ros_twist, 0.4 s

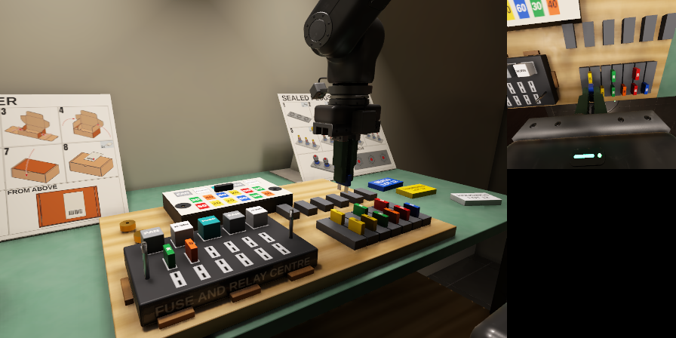R 430 17 129, 0 -1 -100, -3 -100 1, 8. Camera 71 415 270, 83 -50 -25, -51 -86 0

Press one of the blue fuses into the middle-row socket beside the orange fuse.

twist: {linear: {x: 0.000, y: 0.222, z: 0.002}, angular: {x: 0.00, y: 0.00, z: 0.00}}
gripper: {position: 0.000}
